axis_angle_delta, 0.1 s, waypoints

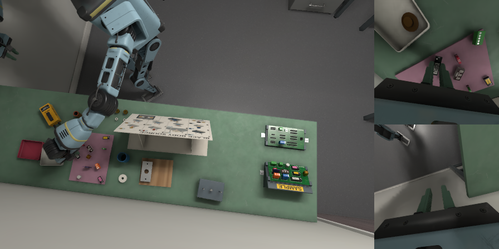R 577 -79 154, 0 -1 -100, 70 72 -1, 24. L 570 528 42, 0 0 -100, -99 -16 0, 14. Base. Camera 139 953 1302, -12 -19 -97, -85 53 0

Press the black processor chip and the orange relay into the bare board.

right position: 0.0 -0.1 0.0; rotation: 0.00 0.00 -1.00 26.3
left position: -0.2 -2.2 6.0; rotation: -0.03 0.00 1.00 6.9; gripper: 0.0
base: 0.0 0.0 0.0
